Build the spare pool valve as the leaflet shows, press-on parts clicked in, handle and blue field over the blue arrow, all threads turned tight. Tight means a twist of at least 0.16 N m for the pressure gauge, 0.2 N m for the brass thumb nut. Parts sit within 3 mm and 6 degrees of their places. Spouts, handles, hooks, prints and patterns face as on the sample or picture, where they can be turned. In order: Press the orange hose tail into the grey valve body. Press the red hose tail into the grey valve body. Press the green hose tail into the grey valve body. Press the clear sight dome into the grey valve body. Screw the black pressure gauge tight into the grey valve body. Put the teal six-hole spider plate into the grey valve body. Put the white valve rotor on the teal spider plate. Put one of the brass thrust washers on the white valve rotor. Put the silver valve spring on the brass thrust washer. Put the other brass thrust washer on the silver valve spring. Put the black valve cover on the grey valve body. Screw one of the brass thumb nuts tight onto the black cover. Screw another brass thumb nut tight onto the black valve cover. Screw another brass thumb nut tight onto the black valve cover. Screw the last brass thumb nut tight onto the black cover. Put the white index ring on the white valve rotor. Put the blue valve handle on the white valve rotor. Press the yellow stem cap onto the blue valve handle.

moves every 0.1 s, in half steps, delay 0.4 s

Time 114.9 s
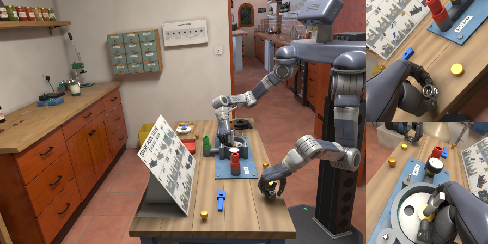C520 R550653564528596494471502404020t516522607i518569608m506545563r490543556l478542551e591620649 L572660469499600500593501463026t515474624i524433626m506433626r490460566l478461559e652644493

Rm500500506r500499505l500500502 Lt501485496i499506498m500505497r500500497l501499497
Rm500499505r500499504l500500502 Lt501485496i499507498m500506497
R503498500m500499504r500500502 Lt501485496i499509497m500508497r500500497
Rr500500502l500500502 Lr500500497l500500498
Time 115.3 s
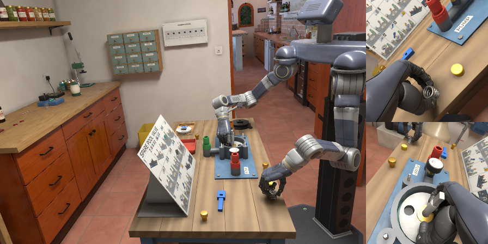C520 R550653564528596493471502404026t516518607i517575608m506544568r490541559l478540554e591620649 L572660469499600500593501463022t515474625i524436626m506437626r490460566l478461559e652644493

R503486500 Ll500500498
R501464501l501500502 Lr500500497l500499498
R501434501
R503404500e464456508 Lt502485496r500499497l500499498
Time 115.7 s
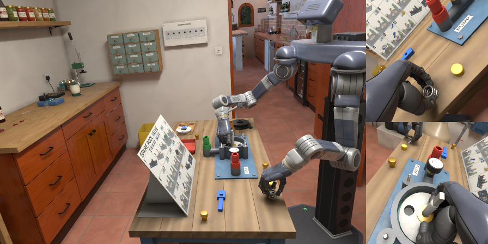C520 R550653564528596493471502404026t516518606i517575608m506543574r490540564l478540556e591620649 L572660469499600500593501463020t515472624i524437626m506437625r490460562l479460556e652644493

R494402513500502500500l500500501e464450513
R479424538500506500500
R463460569499518499500 Lr499499498l500499498
R450496592499534499500
